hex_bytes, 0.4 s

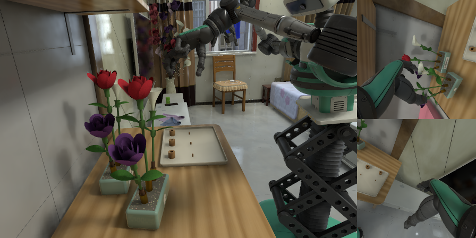R 235 57 1243, 0 100 0, -98 0 18, 96, tips 15 -12 123, 21 106 124, 4 106 125, -13 107 122, -28 104 102. L 12 101 689, -29 81 -51, 90 4 -44, 78, tips 15 -1 125, 24 -93 126, 6 -93 125, -10 -40 66, -22 -39 60. Base. Camera 472, -2 34 94, 100 4 0

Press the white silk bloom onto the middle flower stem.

80080080080080080000080080080080080080080080080080080080080080080083B9307AF800800800301800800800800800800800800800800800800800800800800800800
